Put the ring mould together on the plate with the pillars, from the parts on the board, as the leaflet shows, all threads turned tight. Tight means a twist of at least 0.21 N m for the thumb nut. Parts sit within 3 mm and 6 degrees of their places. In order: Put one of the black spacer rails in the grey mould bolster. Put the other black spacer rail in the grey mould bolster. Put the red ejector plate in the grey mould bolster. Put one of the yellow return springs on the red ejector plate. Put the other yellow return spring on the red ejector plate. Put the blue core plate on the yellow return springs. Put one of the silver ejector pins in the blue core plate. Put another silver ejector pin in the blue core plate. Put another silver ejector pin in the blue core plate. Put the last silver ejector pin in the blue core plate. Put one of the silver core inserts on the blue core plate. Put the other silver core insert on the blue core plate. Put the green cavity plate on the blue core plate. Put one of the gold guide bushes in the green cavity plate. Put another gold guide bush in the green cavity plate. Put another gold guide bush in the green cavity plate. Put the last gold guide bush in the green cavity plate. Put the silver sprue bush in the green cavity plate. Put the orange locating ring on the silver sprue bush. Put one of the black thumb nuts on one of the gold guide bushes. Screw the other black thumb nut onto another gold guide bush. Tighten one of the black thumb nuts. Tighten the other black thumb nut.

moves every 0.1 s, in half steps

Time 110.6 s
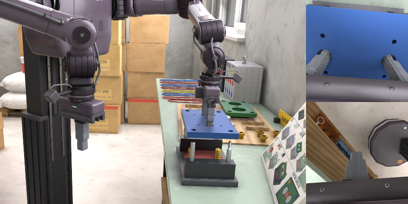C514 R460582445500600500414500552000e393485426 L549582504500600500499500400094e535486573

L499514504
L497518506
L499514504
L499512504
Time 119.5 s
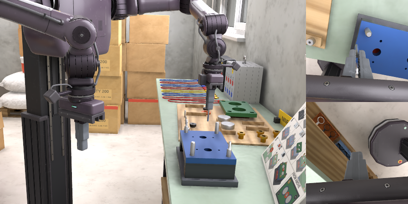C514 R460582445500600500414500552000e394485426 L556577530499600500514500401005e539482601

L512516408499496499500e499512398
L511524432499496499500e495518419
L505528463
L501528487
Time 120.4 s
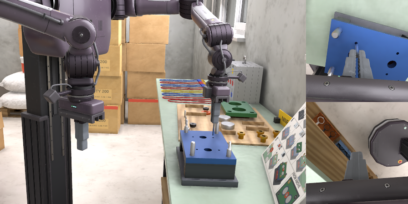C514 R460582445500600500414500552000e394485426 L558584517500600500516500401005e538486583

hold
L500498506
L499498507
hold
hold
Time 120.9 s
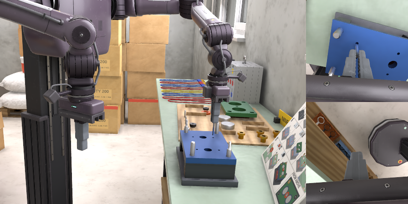C514 R460582445500600500414500552000e394485426 L558584517500600500516500401005e538486584

L500498503
hold
L500502503
L499506501
L497508503
L499508504
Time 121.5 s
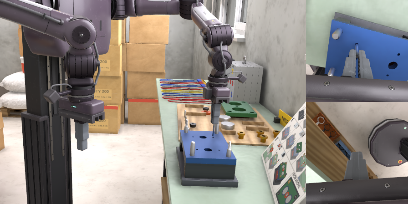C514 R460582445500600500414500552000e394485426 L558586517500600500516500401005e538487583

L500508503
L499508501
L499508501
L500508503
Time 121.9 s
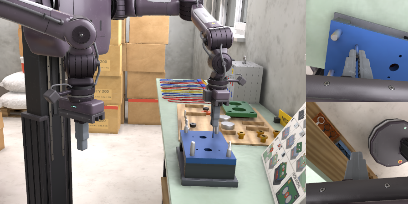C514 R460582445500600500414500552000e394485426 L558588517500600500516500401005e538488583

L499508504
L499508504
L499506504
hold
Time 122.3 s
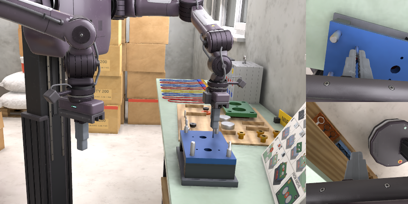C514 R460582445500600500414500552000e394485426 L558590517500600500516500401005e538489583

hold
L499498501
hold
L497510503
L497532503
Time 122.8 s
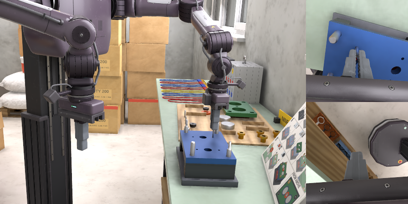C514 R460582445501600500414500552000e394485426 L558592517500600500516500401005e538490583

L499542501
L499534501
L499518504
L499506504
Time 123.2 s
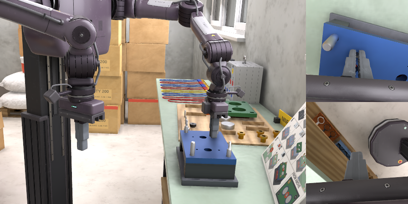C514 R460582445500600500414500552000e394485426 L558598517500600500516500401005e538494581

L500500503
hold
hold
L499498504500500500514
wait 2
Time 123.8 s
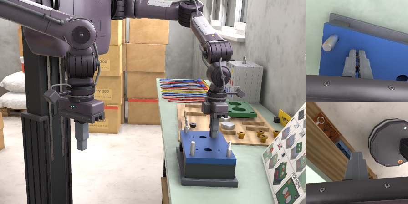C514 R460582445500600500414500552000e394485426 L558598517500600500516500401011e538494581

hold
hold
hold
L499500501
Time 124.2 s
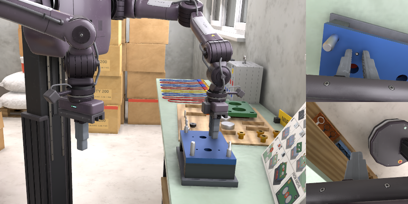C514 R460582445500600500414500552000e394485426 L558598517500600500516500401019e538494581

hold
hold
hold
hold
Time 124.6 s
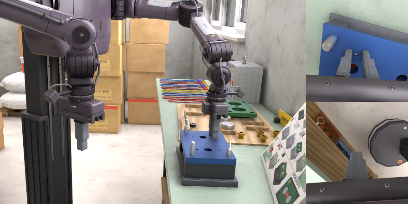C514 R460582445500600500414500552000e394485426 L558598517500600500516500401019e538494581

hold
L499462504
L499428507500500500508
L495422526
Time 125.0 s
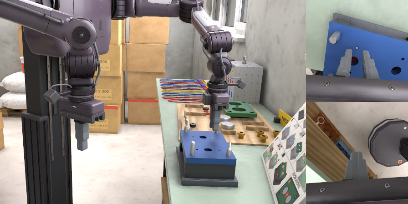C514 R460582445500600500414500552000e394485426 L558589518500600500516500401019e538490583

L491436552
L488458589
L486482620e498482613
L482500636e488490615
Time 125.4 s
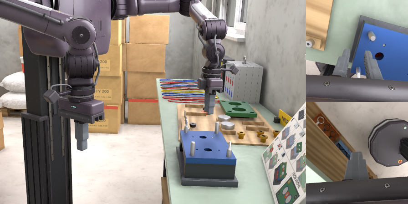C514 R460582445500600500414500552000e394485426 L555581539500600500516500401027e539484603

L482510636
L479518633
L479522633
L482524630
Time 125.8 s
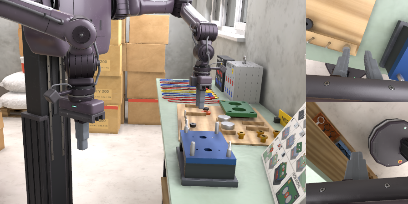C514 R460582446500600500414500552000e394485426 L551585568500600499516499401027e532485630

L482526630
L480530632
L480532629
L480532626
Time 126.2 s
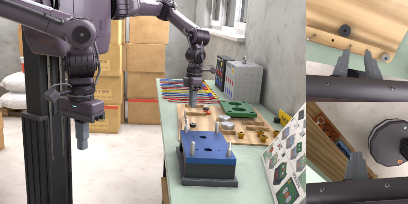C514 R460582446500600500414500552000e394485426 L548592596500600499516499401027e515490652

L481530622
L484526605
L487522585e447512532
L492516559
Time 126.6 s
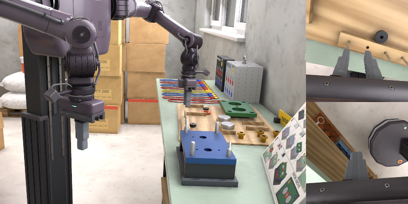C514 R460582446500600500414500552000e394485426 L545598618500600499516499401027e499493663

L493510538
L496504518
hold
L497498500
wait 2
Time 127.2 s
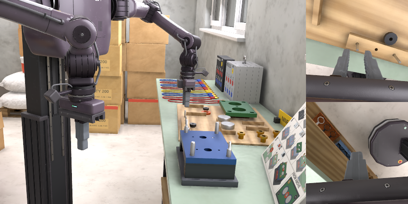C514 R460582446500600500414500552000e394486426 L544599621500600500516500401027e496493664

hold
L497498497
hold
hold
hold
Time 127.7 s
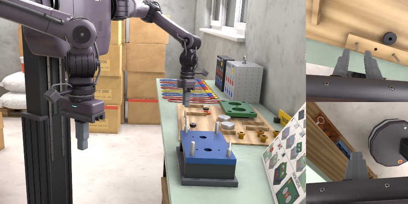C514 R460582446500600500414500552000e394486426 L544599621500600500516500401027e496493664

L497518500
L497536500
L497534500
L497522500
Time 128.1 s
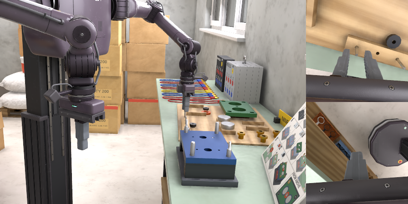C514 R460582446500600500414500552000e394486426 L544605621500600500516500401027e499493663

L497512500
hold
hold
L497498500500500500474
hold
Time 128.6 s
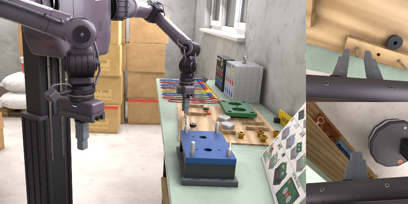C514 R460582446500600500414500552000e394486426 L544606621500600500516500401027e500493662

hold
hold
hold
hold
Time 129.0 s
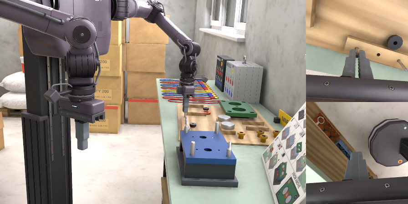C514 R460582446500600500414500552000e394486426 L544607621500600500516500401005e500493662

hold
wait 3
L499460499
L499426496
L500424480500498500500
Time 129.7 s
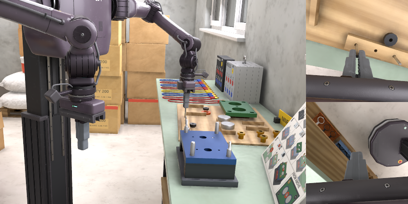C514 R460582446500600500414500552000e394486426 L544599620500600500516499401005e496493664

L502438455
L508452415501496501500
L510464384501496501500
L513472370500496500500
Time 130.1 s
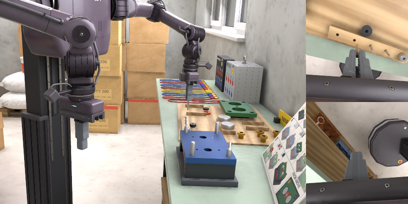C514 R460582446500600500414500552000e394486426 L545589607500600500518500402005e506492659

L513476367499494499500
L510478370500494500500e595486409
L510480370500496500500e587482397
L511482368499496499500e575486392
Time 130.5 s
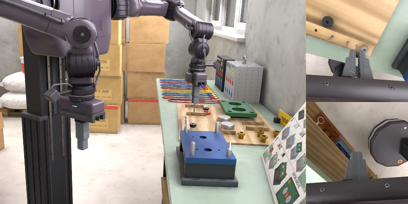C514 R460582446500600500414500552000e394485426 L549584578500600500522500402005e526489640

L511484368499494499500e564492383
L513484367500494500500e554490374
L511486368500496500500e543480371
L511488368499496499500e527470364
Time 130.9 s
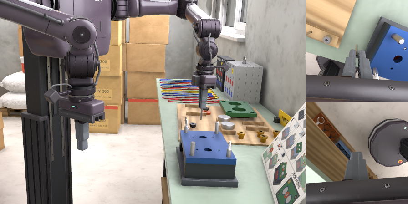C514 R460582445500600500414500552000e394485426 L552580545500600501526501404005e537486613

L511490368499496499500e513474358
L513492370499496499500e500494360
L513492370499494499500
L510498373499494499500
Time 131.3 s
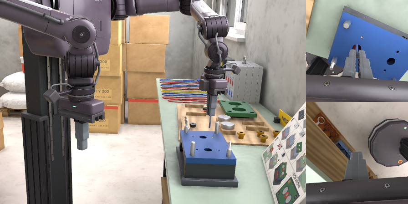C514 R460582445501600500414500552000e394485426 L555579516500600500530500405005e538483583

L510504378500496500500
L510508395
L508514421499498499500
L505522455
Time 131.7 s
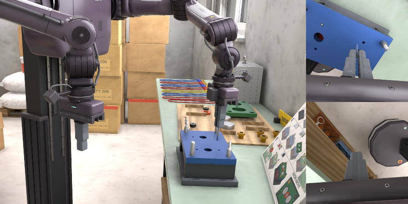C514 R460582445500600500414500552000e394485426 L557581492499600501533501405005e528488557

L503524483499498499500
L501516499
hold
hold
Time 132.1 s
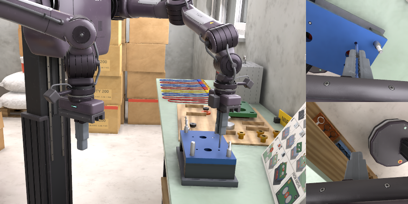C514 R460582445500600500414500552000e394485426 L558585489500600500533500406005e525492553

hold
hold
hold
L497498509
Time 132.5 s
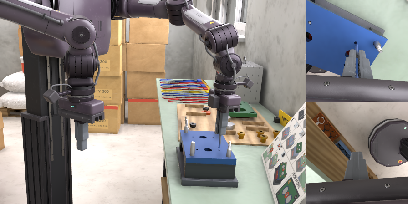C514 R460582445501600500414500552000e394485426 L557585489500600500533500406005e525492553

L497498511
hold
hold
hold
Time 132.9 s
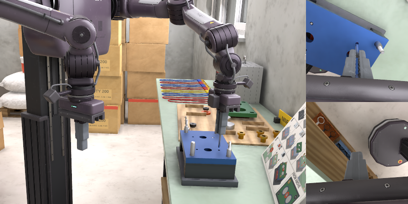C514 R460582445500600500414500552000e394485426 L557585490500600500533500406005e526491554

L497500503
L499504504
L497508506
L497510506
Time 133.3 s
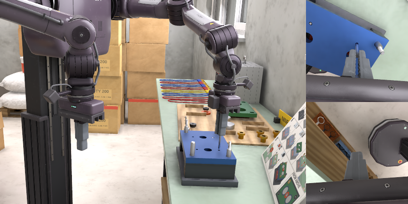C514 R460582445501600500414500552000e394485426 L557585490500600500533500406005e526492553

L499510504
L499510504
L497510506
L497510506
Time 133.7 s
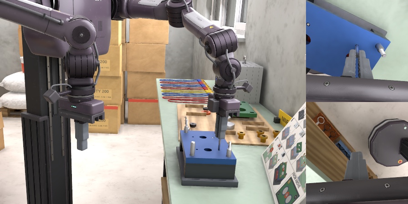C514 R460582445500600500414500552000e394485426 L557588490500600500533500406005e525494553

L497508506
L499504504
hold
hold
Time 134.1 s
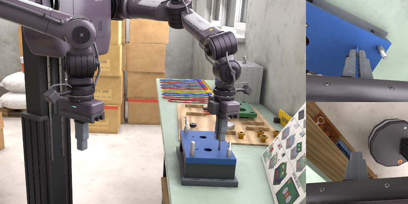C514 R460582445500600500414500552000e394485426 L558590490500600500533500406005e525495552

L496520504
L497540506
L497540506
L499526504
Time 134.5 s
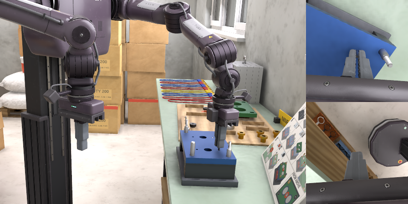C514 R460582445500600500414500552000e394485426 L557596490500600500533500406005e523499551

L497512506
L497502506
hold
hold
L496498504500500500513
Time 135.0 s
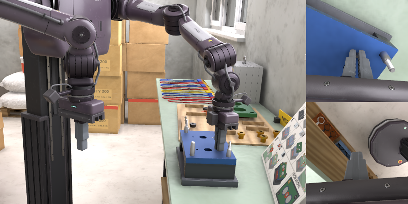C514 R460582445501600500414500552000e394485426 L558598490500600500533500406005e523500550

hold
L497498506
hold
hold
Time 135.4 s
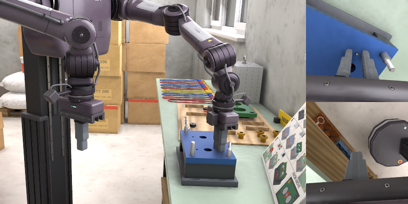C514 R460582445501600500414500552000e394485426 L557598490500600500533500406018e523500550

hold
L497464506
L497432509500500500508
L497424520
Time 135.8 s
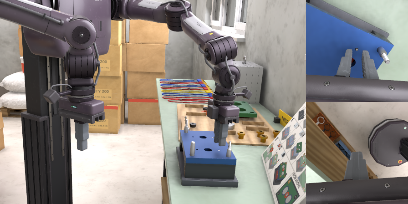C514 R460582445500600500414500552000e394485426 L557593490500600500533500406018e525495553

L492436540
L488454575e549456584
L484474608
L481492625
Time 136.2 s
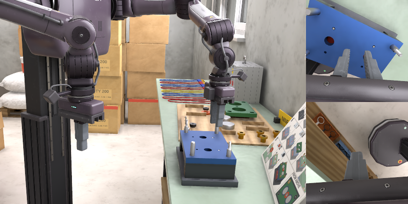C514 R460582445500600500414500552000e394486426 L556581505501600500533500406026e535486572

L480504626499500501500
L479512625
L479516625
L480520623e494502603
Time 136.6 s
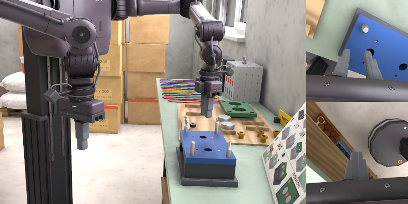C514 R460582445501600500414500552000e393486426 L552583532500600499534499406026e539486600

L480524623e485504603
L481524622e478508599
L481526622
L481530622
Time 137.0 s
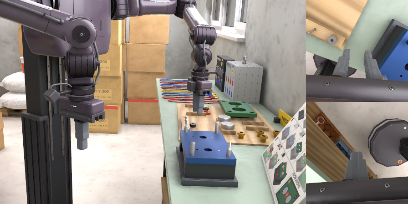C514 R460582446501600500414500552000e394485426 L548588558500600499533499406026e534487624

L480530623
L481528616
L481528608
L484524591
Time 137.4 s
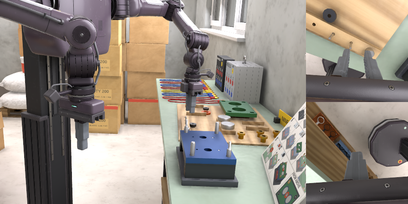C514 R460582446500600500414500552000e394485426 L544595584500600499533500406026e522490645

L489520574
L492514554
L493510535
L495504517
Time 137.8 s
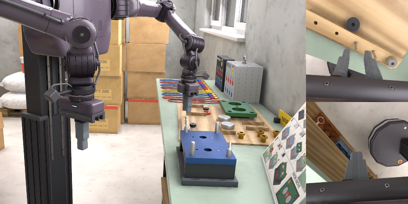C514 R460582446500600500414500552000e394485426 L543599596500600499533500406026e513491653

hold
hold
hold
hold
L499498499
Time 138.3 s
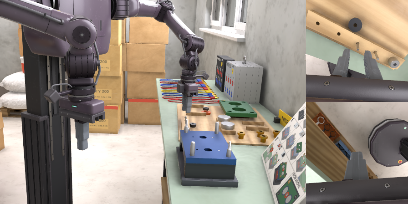C514 R460582446500600500414500552000e394485426 L542599597500600500533500406026e513492654

L499498496
hold
hold
L499502501
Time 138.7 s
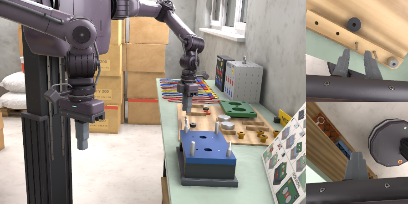C514 R460582446500600500414500552000e394485426 L542599596500600500533500406026e514491653

L499518501
L499534501
L500534500
L499522499
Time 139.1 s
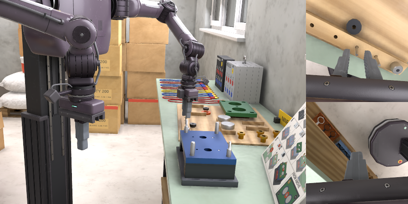C514 R460582446500600500414500552000e394485426 L543605596500600500533500406026e516492651

L497510500
hold
hold
L499500501500500500474
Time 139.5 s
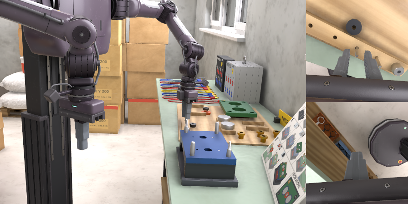C514 R460582446500600500414500552000e394485426 L542606596500600500533500406026e516493651

hold
hold
hold
L497498500
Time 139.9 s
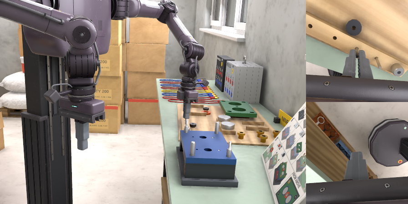C514 R460582446500600500414500552000e394485426 L543606596500600500533500406005e517493650

hold
hold
hold
L499464501
L499430499
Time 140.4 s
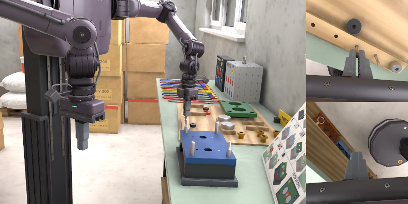C514 R460582446500600500414500552000e394485426 L543604596500600500533500406005e515492652

L497422486
L497430469
L498442434
L498452400
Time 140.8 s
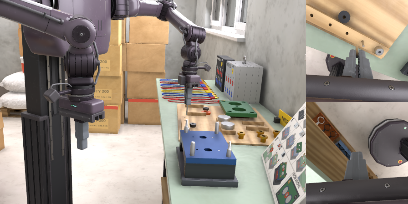C514 R460582446500600500414500552000e394485426 L542587586500600500534500406005e516490651

L496462381
L496468376e574482396
L493472376e567480386
L495474377e555482383
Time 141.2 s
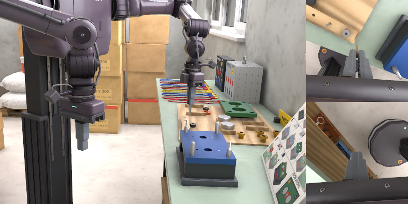C514 R460582445500600500414500552000e394486426 L542581562500600500533501406005e532487630

L493480376e544480378
L495484377e531476374
L496484376e520482374
L497486374e507476370
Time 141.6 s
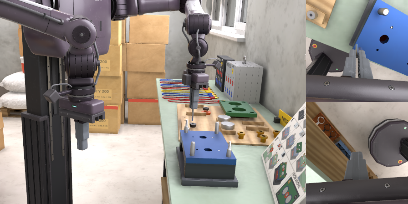C514 R460582445501600500414500552000e394485426 L541577530499600500534500406005e539482603

L496492376e494482366
L496494376e485496373
L495500380
L496508390
